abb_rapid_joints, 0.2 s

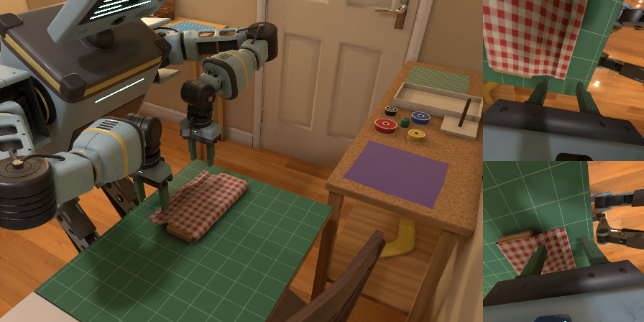R joints 124 33 -100 134 -94 82 12, 341 -105 53, 1 1 -100, -100 1 -1, 67. L joints 129 34 -104 136 87 -79 10, 338 114 54, 0 0 -100, -100 0 0, 50. Torso joints 341. Base. Camera 933 -669 715, -42 71 -56, 86 51 1
T_ROB_R: MoveAbsJ [124.5,33.3,-99.6,134.4,-94.3,82.4,11.5], vmax, fine, tool0;
T_ROB_R: g_MoveTo 67.5;
T_ROB_L: MoveAbsJ [129.1,34.3,-104.0,135.5,87.4,-79.0,10.5], vmax, fine, tool0;
T_ROB_L: g_MoveTo 50.3;
Set_torso [340.9];
Set_base [0.0,0.0,0.0];

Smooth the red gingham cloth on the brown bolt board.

T_ROB_R: MoveAbsJ [125.8,29.2,-96.9,127.8,-90.5,83.7,8.8], vmax, fine, tool0;
T_ROB_R: g_MoveTo 84.6;
T_ROB_L: MoveAbsJ [131.6,40.6,-102.3,135.5,91.4,-80.8,3.8], vmax, fine, tool0;
Set_base [0.0,-0.1,0.0];
